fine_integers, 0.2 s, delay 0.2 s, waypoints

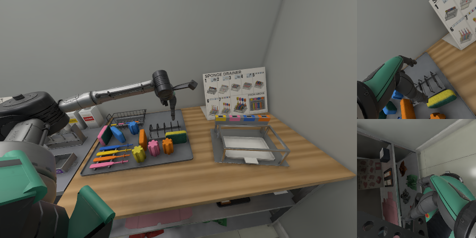R 73 -222 583, 55 83 -9, 57 -45 -69, 96, tips 15 -12 123, 21 106 124, 4 106 125, -13 107 122, -28 104 102. L 547 359 986, 12 8 -99, -81 -57 -15, 96, tips 15 12 123, 24 -106 124, 7 -106 125, -10 -41 66, -22 -39 60. Base. Head 32 28. Camera 146 49 1286, 67 47 -58, 52 -85 -8
7277,-22213,58281,-17558,-1974,-10365,9600,1496,-1209,12305,2110,10570,12422,396,10637,12531,-1254,10674,12161,-2816,10439,10221,54725,35907,98585,-26724,13939,-1126,9600,1510,1189,12274,2379,-10579,12429,677,-10599,12547,-1013,-4061,6559,-2158,-3863,5974,0,0,0,5595,4881

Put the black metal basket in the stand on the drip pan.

7297,-22219,58341,-17526,-2037,-10314,9600,1492,-1200,12307,2112,10562,12425,393,10631,12533,-1256,10666,12164,-2816,10434,10224,54533,47988,97939,-27437,13421,-839,9506,1515,1201,12270,2375,-10498,12460,673,-10618,12545,-1018,-4072,6519,-2133,-3859,5979,35,-18,-4,5573,4881
